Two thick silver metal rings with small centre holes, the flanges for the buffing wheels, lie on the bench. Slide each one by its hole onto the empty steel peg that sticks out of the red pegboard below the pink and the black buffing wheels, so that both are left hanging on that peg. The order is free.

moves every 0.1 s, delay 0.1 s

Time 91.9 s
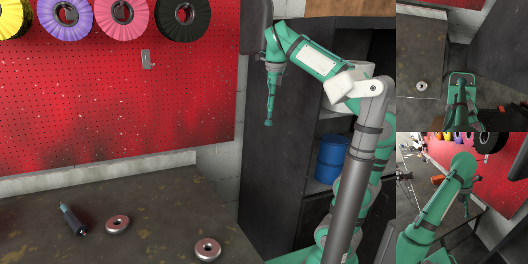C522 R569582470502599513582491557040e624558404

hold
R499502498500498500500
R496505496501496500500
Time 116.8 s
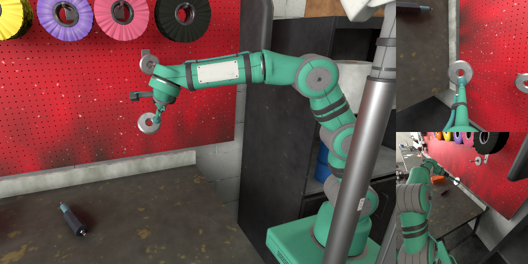C522 R464576481474559576463421549000e581526414

R515456522513500504500
R512454520513499503500
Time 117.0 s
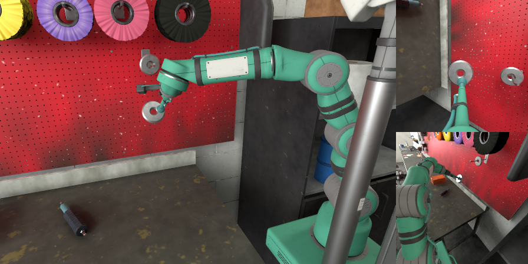C522 R468566486471551581466415541000e586524414

R508456517512499503500
R504460515510500503500
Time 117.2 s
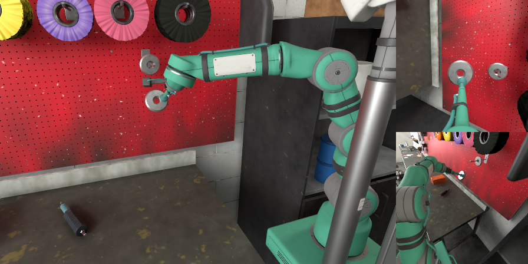C522 R470556490469542585467411532000e589523413

R501470511508500502500
R500479507506500501500
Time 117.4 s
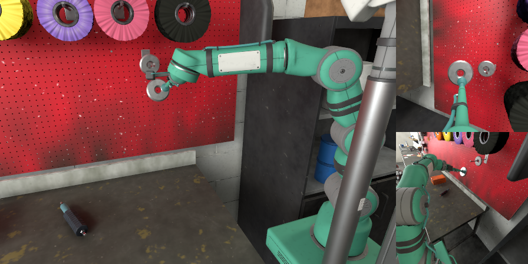C522 R471548493469535588469408526000e590522413

R500488504503500501500
R500494503501500501500
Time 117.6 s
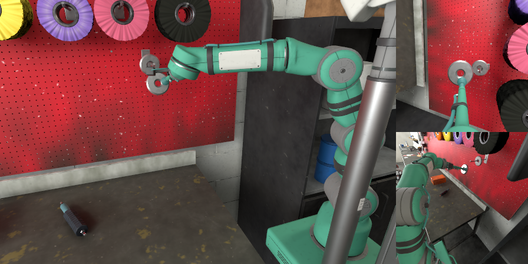C522 R471544494468532589470407522000e590522413

R500497502
hold
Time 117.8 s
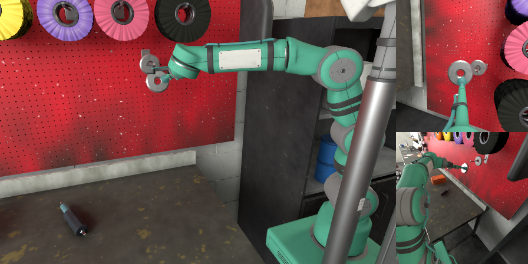C522 R470544494468531590470407522000e590522413

hold
hold
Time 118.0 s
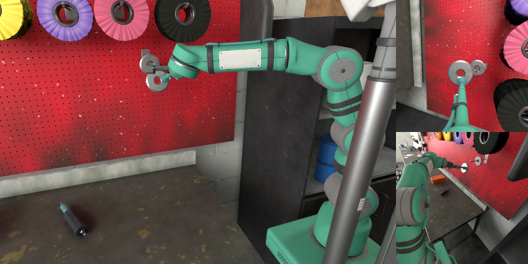C522 R470543494468531589470407522000e590522413

hold
R501500502
R500500503
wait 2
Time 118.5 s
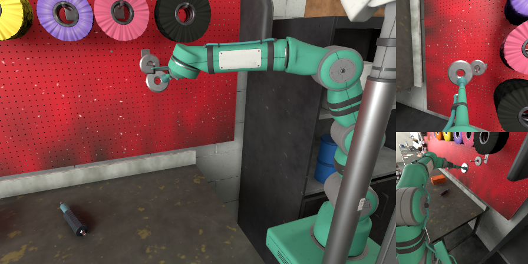C522 R470544494468531589470407522000e590523414

hold
R500491504501500500500
